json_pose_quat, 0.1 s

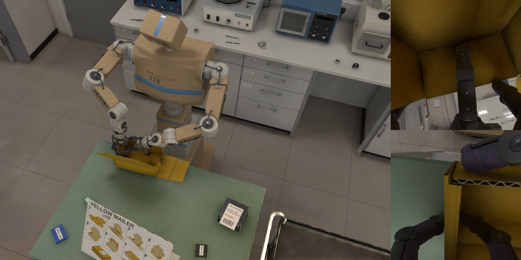R 457 -134 882, 18 -2 -98, -6 100 -3, 3, tips 0 -12 145, 0 7 144. L 434 -122 934, 11 -87 -47, 98 1 20, 101, tips 0 59 146, 0 -59 147. Base. Camera 1348 584 2506, -58 -19 -79, -32 95 1
{"right": {"position": [0.457, -0.134, 0.882], "rotation": [0.088, -0.030, 0.996, -0.013], "gripper": 0.003, "thumb": [0.000, -0.012, 0.145], "index": [0.000, 0.007, 0.144]}, "left": {"position": [0.434, -0.122, 0.934], "rotation": [0.422, 0.639, 0.573, -0.293], "gripper": 0.101, "thumb": [0.000, 0.059, 0.146], "index": [0.000, -0.059, 0.147]}, "base": [0.000, 0.000, 0.000]}

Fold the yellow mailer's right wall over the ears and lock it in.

{"right": {"position": [0.457, -0.135, 0.878], "rotation": [0.087, -0.030, 0.996, -0.015], "gripper": 0.000, "thumb": [0.000, 0.002, 0.140], "index": [0.000, -0.017, 0.129]}, "left": {"position": [0.433, -0.120, 0.923], "rotation": [0.405, 0.636, 0.584, -0.299], "gripper": 0.097, "thumb": [0.000, 0.056, 0.146], "index": [0.000, -0.058, 0.147]}}
